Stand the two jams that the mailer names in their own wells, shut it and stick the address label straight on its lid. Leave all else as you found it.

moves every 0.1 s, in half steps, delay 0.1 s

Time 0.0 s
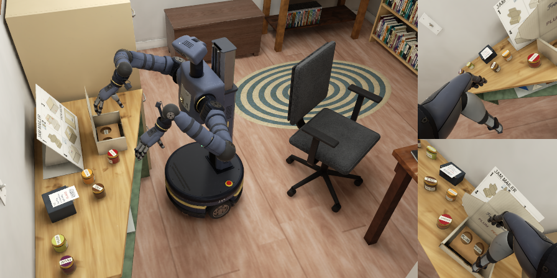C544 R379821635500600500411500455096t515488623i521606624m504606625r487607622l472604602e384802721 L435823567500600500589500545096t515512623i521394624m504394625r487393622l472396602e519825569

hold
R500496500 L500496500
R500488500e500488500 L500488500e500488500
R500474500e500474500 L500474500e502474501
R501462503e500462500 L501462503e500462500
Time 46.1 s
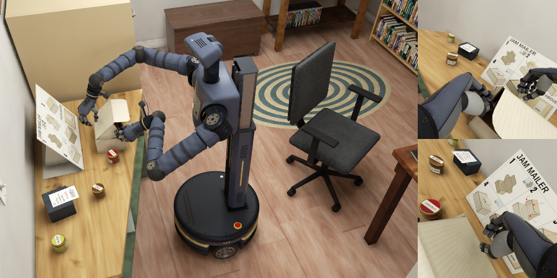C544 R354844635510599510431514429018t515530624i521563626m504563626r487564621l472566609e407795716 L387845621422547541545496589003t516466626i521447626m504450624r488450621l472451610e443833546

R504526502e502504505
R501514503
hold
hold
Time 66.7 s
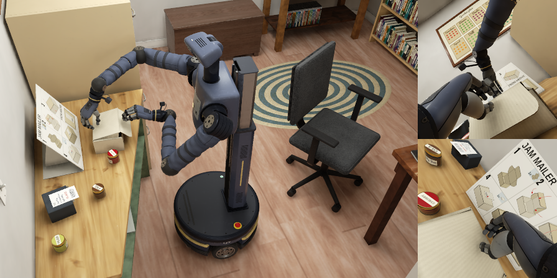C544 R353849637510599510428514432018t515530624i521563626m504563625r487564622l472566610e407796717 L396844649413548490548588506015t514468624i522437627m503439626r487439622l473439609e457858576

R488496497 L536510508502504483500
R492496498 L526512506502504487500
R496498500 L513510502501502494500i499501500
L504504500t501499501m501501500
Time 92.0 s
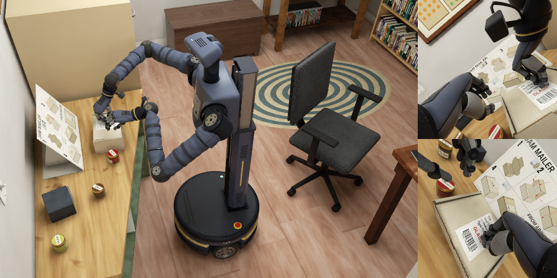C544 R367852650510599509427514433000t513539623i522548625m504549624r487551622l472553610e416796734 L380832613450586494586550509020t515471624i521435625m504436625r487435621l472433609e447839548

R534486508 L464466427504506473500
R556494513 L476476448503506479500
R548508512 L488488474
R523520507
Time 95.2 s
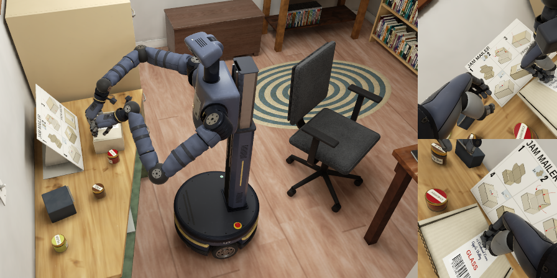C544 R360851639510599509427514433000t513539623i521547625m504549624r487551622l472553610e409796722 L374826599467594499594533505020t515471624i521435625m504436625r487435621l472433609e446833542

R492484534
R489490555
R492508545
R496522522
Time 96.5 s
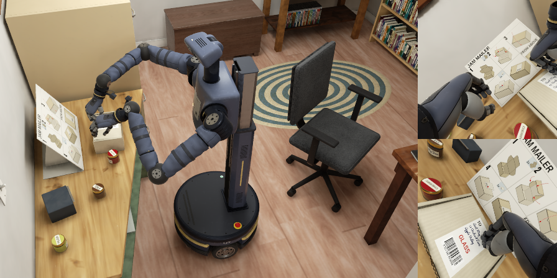C544 R357851648510599510427514433000t513539623i522550626m504551625r487553622l472555610e412797728 L373826599467594499594533505031t515476624i521430625m504430625r487430621l472427609e446833542

R496428509495506506500t500474501i501527502m500526501r500525500l500525500 Lr500490500
R493406519491512514500t500479500i499522498m501519499r501518499l500517499e517466528
R490400526486518520500t501489500i499512498m501514499r501510499l501510499e525464536
R488408530483520521500r500506500l501506499e529472541
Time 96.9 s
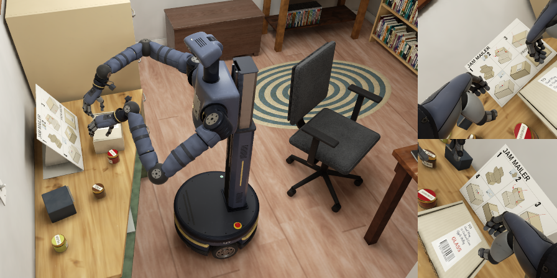C544 R355833651502600503421503438048t514514624i522579626m504576625r488576622l471577610e416790733 L373826599467594499594533505050t515485624i521421625m504421625r487420621l472418609e446833541

R491434524486516515500r500504500 L500500500
R490456515490510511500t501500500
R497480507497506505500i499499500
hold
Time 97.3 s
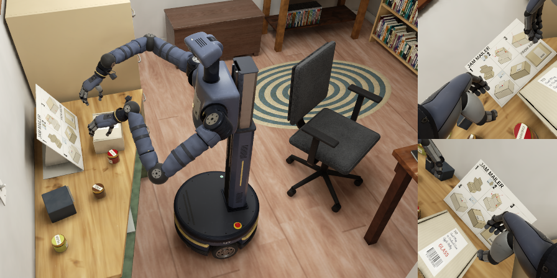C544 R353822655493600496417492445052t515513624i522580626m504579625r488580622l472582609e419788738 L373826599467594499594533505050t515485624i521420625m504421625r487420621l472418609e446833542

R500498500500500500500t500501500
hold
hold
hold
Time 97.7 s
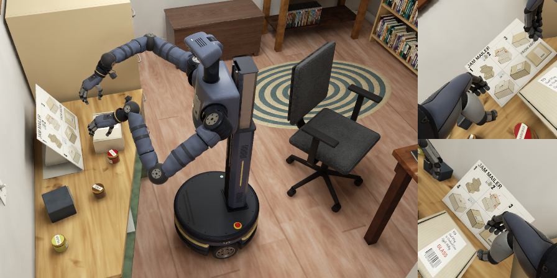C544 R353822655493600496417492445050t515514624i521580626m504579625r488580622l472582609e419788738 L373826599467594499594533505050t515485624i521420625m504421625r487420621l472418609e446833541

hold
hold
hold
hold
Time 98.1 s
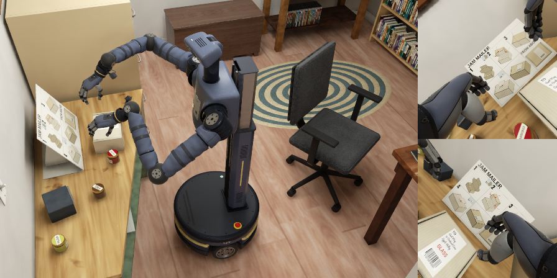C544 R353822655493600496417492445050t515514624i521580626m504579625r488580622l472582609e419788738 L373826599467594499594533505050t515485624i521420625m504421625r487420621l472418609e446833541

hold
hold
hold
hold
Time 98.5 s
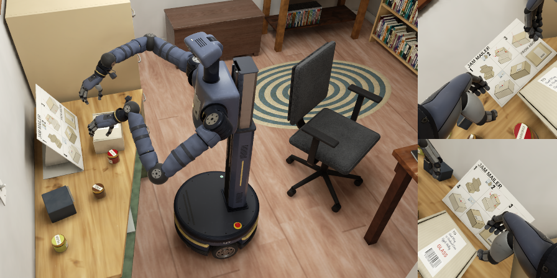C544 R353822655493600496417492445050t515514624i521580626m504579625r488580622l472582609e419788738 L373826599467594499594533505050t515485624i521420625m504421625r487420621l472418609e446833541

done
